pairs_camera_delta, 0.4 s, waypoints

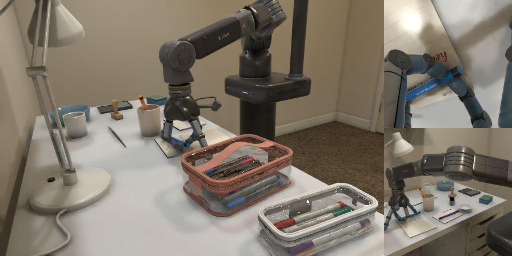R -21 53 773, 6 94 34, -75 27 -60, 10, tips 0 -13 131, 98 0 142, 0 12 131, -103 0 139. Camera 329, -6 -94 -34

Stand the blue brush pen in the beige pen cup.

position x=-4 y=-69 z=-26 rotation rx=-5.9 ry=-1.0 rz=+3.6 grip=-10 thumb thumb_x=+0 thumb_y=+3 thumb_z=-2 index index_x=+0 index_y=+0 index_z=+0 middle middle_x=+0 middle_y=-4 middle_z=-2 ring ring_x=+9 ring_y=+0 ring_z=+4
